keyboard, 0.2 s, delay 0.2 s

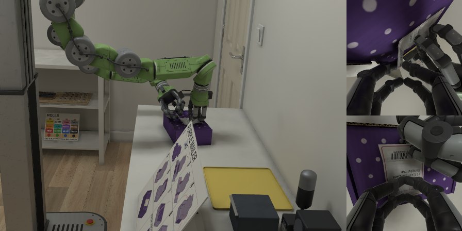R 126 607 1622, -5 96 26, -22 -26 94, 0, tips 19 -3 143, 18 5 145, -18 6 144, -18 -3 144. L 46 575 1609, 39 35 -85, 78 -62 10, 0, tips 18 3 143, 18 -14 145, -18 -8 145, -18 7 145. Base. Camera 689, 2 34 94, 100 -5 0

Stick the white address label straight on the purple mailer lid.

L> a8 r1 s1 l1 z23 thumb 0 1 0 index 0 -4 1 ring 0 1 0
